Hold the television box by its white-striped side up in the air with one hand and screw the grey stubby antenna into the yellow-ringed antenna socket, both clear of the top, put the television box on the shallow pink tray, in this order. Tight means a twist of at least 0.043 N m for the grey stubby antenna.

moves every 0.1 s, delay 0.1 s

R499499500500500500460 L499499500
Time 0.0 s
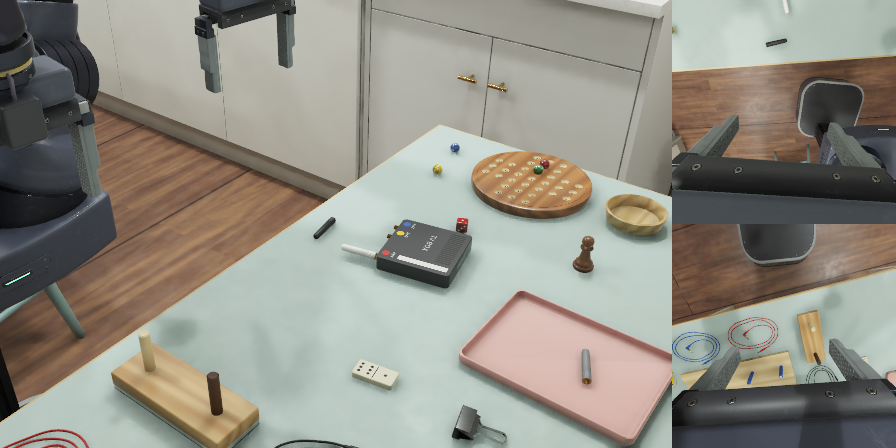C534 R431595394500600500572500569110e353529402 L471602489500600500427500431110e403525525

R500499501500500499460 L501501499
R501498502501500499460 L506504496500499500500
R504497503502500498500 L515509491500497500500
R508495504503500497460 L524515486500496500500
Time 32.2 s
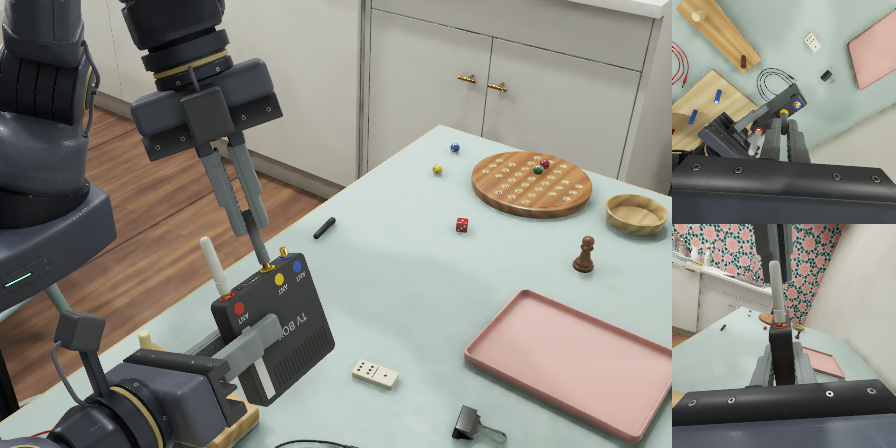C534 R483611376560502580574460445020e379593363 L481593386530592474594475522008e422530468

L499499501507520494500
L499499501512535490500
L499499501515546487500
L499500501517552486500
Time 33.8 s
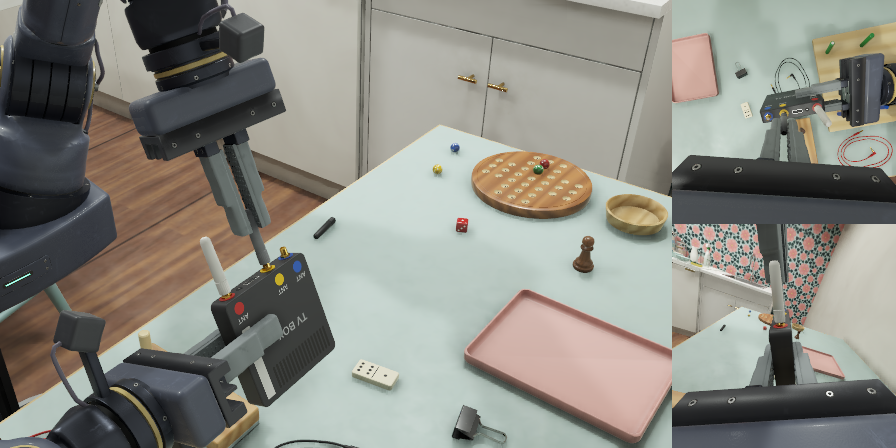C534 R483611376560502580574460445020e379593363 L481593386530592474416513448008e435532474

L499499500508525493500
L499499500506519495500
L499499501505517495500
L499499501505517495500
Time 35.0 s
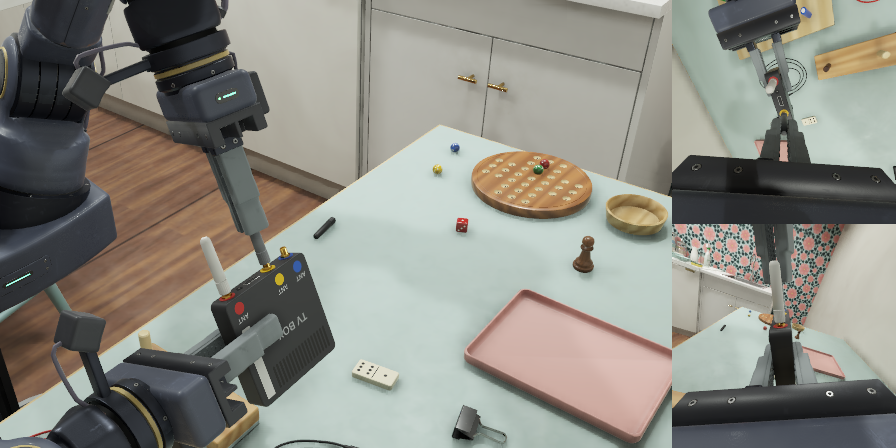C534 R483611376560502580574460445020e379593363 L481593386531592475472534590008e442536477

L499499500517552486500
L499499501517553486500
L499499501517553485500e512507502
L499499501517552485500
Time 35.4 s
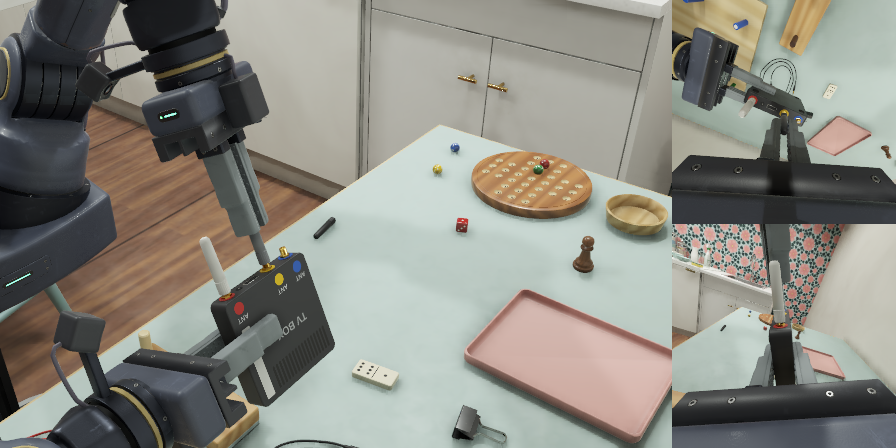C534 R483611376560502580574461445020e379593363 L481593386530592474540512591008e445537477

L499499501516548487500
L499499501510531492500
hold
L498499501500502499500
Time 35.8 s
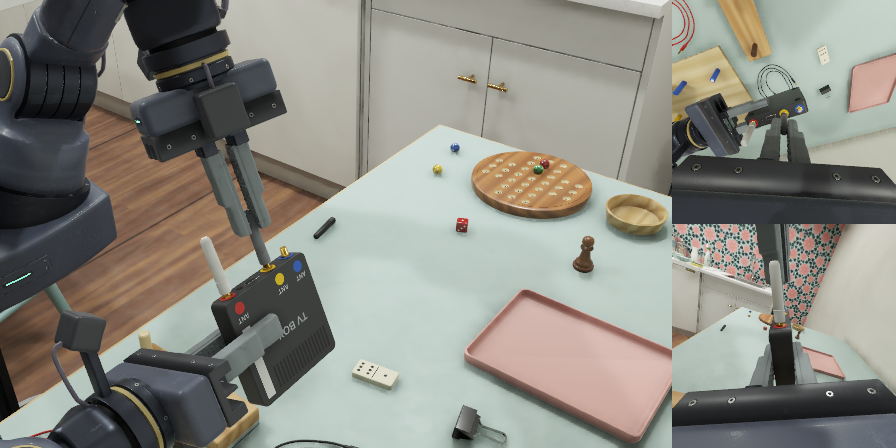C534 R483611376560502580574460445020e379593363 L481593386530592474586485548008e448539478

hold
L499499501500500500500
L499499501500500500511
hold
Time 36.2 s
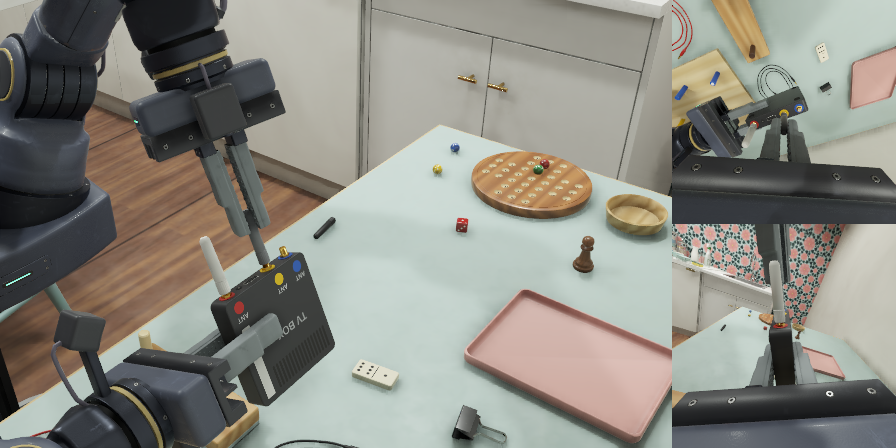C534 R483611376560502580574460445020e379593363 L481593386531592474587484547008e448539478

hold
hold
hold
hold
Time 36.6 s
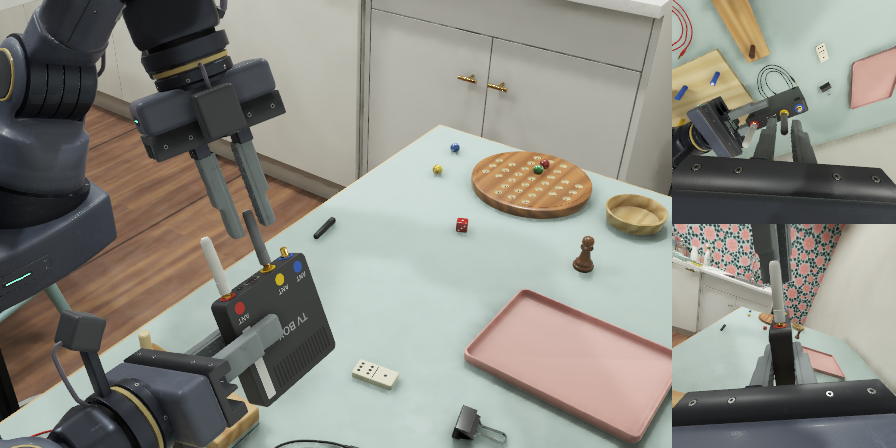C534 R483611376560502580574460445020e379593363 L481593386531592474587484547019e448539478

L499499500499497501500
L499499500494480506500
L499499501487461511500
L499499501484452514500
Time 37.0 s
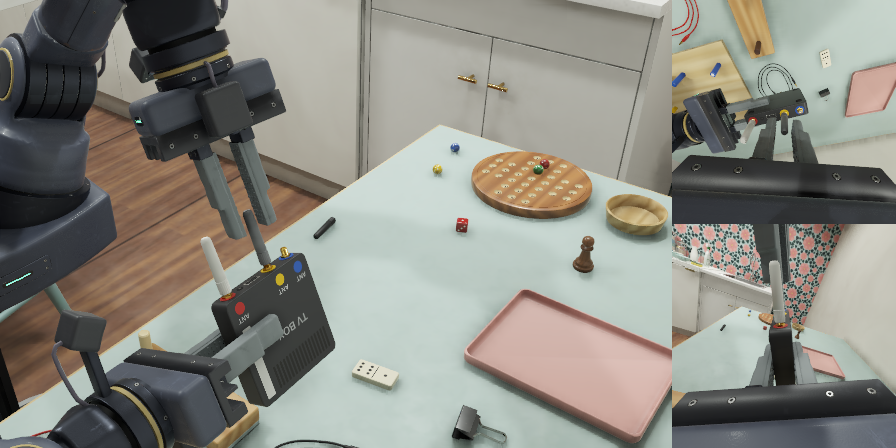C534 R484611376560502580574460445020e379593363 L481593386530592474571496570019e447538478

L499499501483450514500
L499499500484450514500
L498499500484450514500
L499499501483450514500
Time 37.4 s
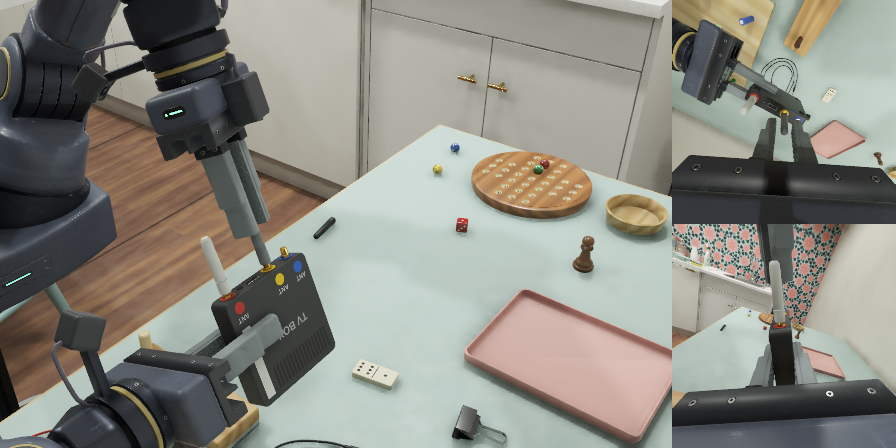C534 R483611376560502580574460445020e379593363 L481593386530592474505525597019e444536477

L499499501483450514500
L499499501483449514500
L499499501484450514500
L499499501483450514500
